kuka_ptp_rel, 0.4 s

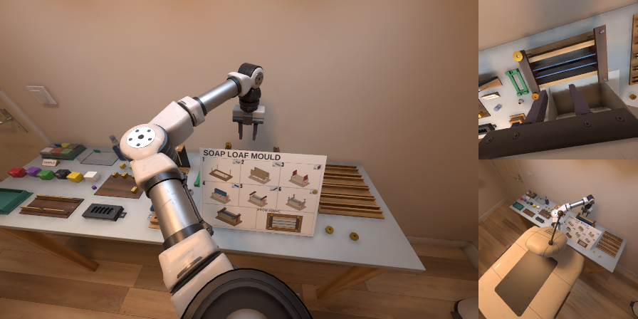R joints -45 103 82 83 78 100 142, 804 29 1098, -1 1 -100, -3 -100 -1, 42. Torso joints 689. Base. Camera 253 8 1486, 73 7 -68, 10 -100 0

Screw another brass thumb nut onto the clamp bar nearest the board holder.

PTP_REL {A1 0.94, A2 4.13, A3 -5.22, A4 11.30, A5 -6.71, A6 1.71, A7 -14.29}
